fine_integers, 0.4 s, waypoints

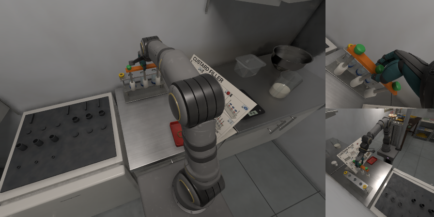R 608 25 276, 18 -1 -98, 98 -1 18, 20, tips 13 22 104, 20 55 105, 5 54 106. Base. Head -19 52. Camera 11 134 690, 59 -21 -78, -33 -94 0
60812,2516,27551,21375,21139,1844,1959,1278,2234,10440,2002,5484,10500,542,5422,10557,0,0,0,-3383,8992

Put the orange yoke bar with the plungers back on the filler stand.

67906,2025,33416,21330,21311,1733,467,1395,3626,10054,1871,4917,10307,501,4649,10259,-6,-16,-3,-3383,8990
